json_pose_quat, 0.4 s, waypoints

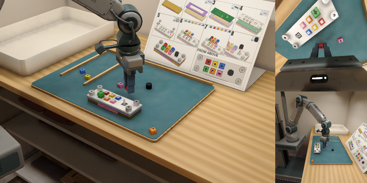R 508 -222 829, 0 0 -100, 37 93 0, 17. Camera -167 -991 1428, 58 63 -52, 73 -68 0
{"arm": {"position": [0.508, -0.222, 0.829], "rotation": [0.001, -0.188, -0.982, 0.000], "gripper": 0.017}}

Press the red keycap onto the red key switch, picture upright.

{"arm": {"position": [0.453, -0.193, 0.851], "rotation": [0.005, 0.042, -0.999, -0.001], "gripper": 0.009}}
